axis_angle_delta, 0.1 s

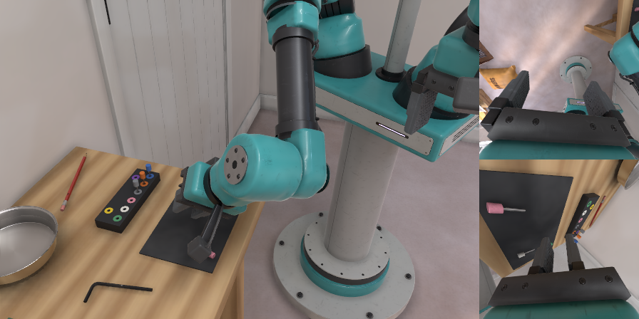R 717 72 68, 17 -68 -72, 71 -42 57, 24. L 572 387 293, 0 0 -100, 0 -100 0, 94. Camera 982 490 538, -53 -59 -61, -74 67 0

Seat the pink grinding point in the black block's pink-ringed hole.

right position: 0.6 1.6 0.1; rotation: -0.29 0.65 0.70 19.2
